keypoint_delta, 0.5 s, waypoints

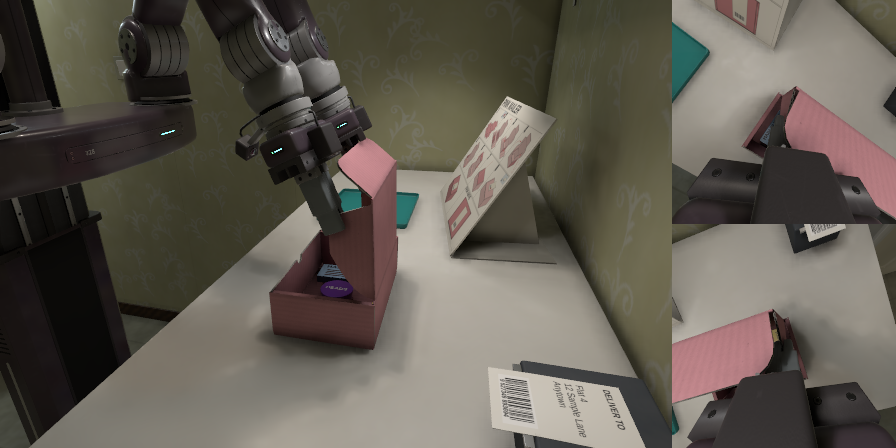R -8 191 486, 38 91 -16, -40 1 -92, 2. L 44 189 655, 42 91 2, 16 -5 -99, 3. Base. Camera 365, -1 37 93, 100 3 0

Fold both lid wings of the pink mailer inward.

R502501507497500489498500499 L500501509498501503502499494 B500500500
